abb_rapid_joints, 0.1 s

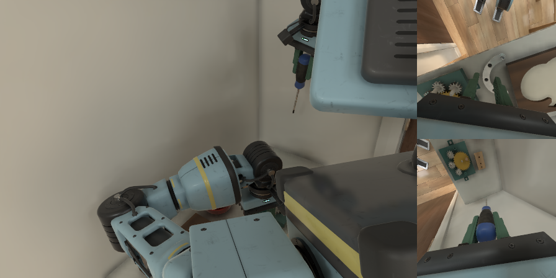R joints 141 9 -89 61 -84 95 -73, 618 -47 363, 28 -1 -96, 78 58 23, 29. L joints 94 36 -79 119 -107 96 89, 410 124 51, 0 -1 -100, -14 99 -1, 33. Torso joints 406. Base. Camera -118 282 695, 83 -7 -56, -15 -98 -9
T_ROB_R: MoveAbsJ [140.9,8.5,-89.4,61.2,-84.3,95.4,-72.5], vmax, fine, tool0;
T_ROB_R: g_MoveTo 29.1;
T_ROB_L: MoveAbsJ [94.3,35.8,-79.1,119.1,-107.2,96.1,88.5], vmax, fine, tool0;
T_ROB_L: g_MoveTo 32.7;
Set_torso [405.8];
Set_base [0.0,0.0,0.0];

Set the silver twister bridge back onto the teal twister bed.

T_ROB_R: g_MoveTo 0.4;
T_ROB_L: MoveAbsJ [92.5,35.7,-80.3,118.2,-109.5,94.6,87.8], vmax, fine, tool0;
